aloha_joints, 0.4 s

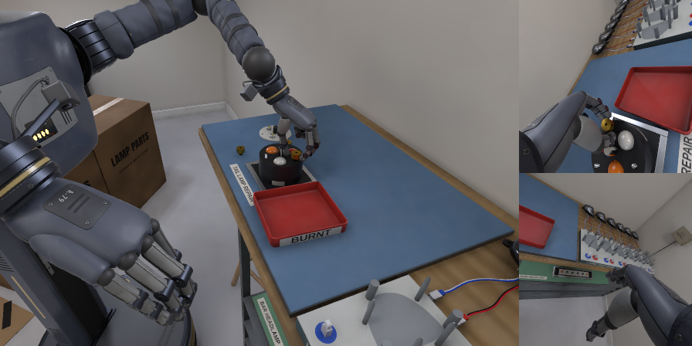R joints 69 70 -45 136 70 -95 58, 430 -261 208, 0 0 -100, 100 0 0, 96, tips 15 -12 123, 21 106 124, 4 106 125, -13 107 122, -28 104 102. L joints 115 47 -125 109 68 -47 62, 575 196 105, 0 0 -100, -98 19 0, 27, tips 15 -26 124, 23 -68 126, 6 -68 125, -10 -40 66, -22 -39 59. Torso joints 693. Base. Camera 595 -430 497, -14 79 -59, 98 18 1
[2.011, 0.820, -2.184, 1.895, 1.178, -0.818, 1.080, 0.29, 0.015, -0.026, 0.124, 0.023, -0.068, 0.126, 0.006, -0.068, 0.125, -0.010, -0.040, 0.066, -0.022, -0.039, 0.059, 1.199, 1.218, -0.780, 2.378, 1.224, -1.653, 1.014, 1.00, 0.015, -0.012, 0.123, 0.021, 0.106, 0.124, 0.004, 0.106, 0.125, -0.013, 0.107, 0.122, -0.028, 0.104, 0.102, 0.693, 0.000, 0.000, 0.000]

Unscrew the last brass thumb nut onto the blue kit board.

[1.902, 0.903, -2.058, 1.740, 1.718, -0.675, 0.033, 0.29, 0.015, -0.026, 0.124, 0.024, -0.069, 0.126, 0.006, -0.068, 0.125, -0.010, -0.040, 0.065, -0.021, -0.039, 0.059, 1.203, 1.215, -0.779, 2.376, 1.226, -1.658, 1.013, 1.00, 0.015, -0.012, 0.123, 0.021, 0.106, 0.124, 0.004, 0.106, 0.125, -0.013, 0.107, 0.122, -0.028, 0.104, 0.102, 0.691, 0.000, 0.000, 0.000]
